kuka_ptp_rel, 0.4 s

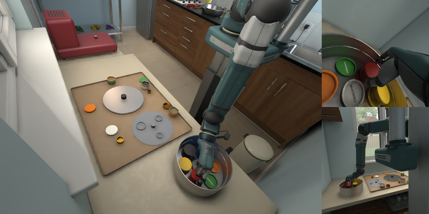R joints -39 75 98 -49 -4, 515 384 56, 29 18 -94, 70 63 33, 33, tips 15 14 124, 15 79 125, 6 45 63. Torso joints 827. Base. Camera 815 434 626, -46 -53 -71, -83 54 14

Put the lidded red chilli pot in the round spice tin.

PTP_REL {A1 0.00, A2 -0.07, A3 -0.04, A4 0.11, A5 0.00}
GRIP(34.1)
SET_thumb({thumb_x -0.9, thumb_y -15.7, thumb_z 1.8})
SET_index({index_x -1.2, index_y 16.1, index_z 1.9})
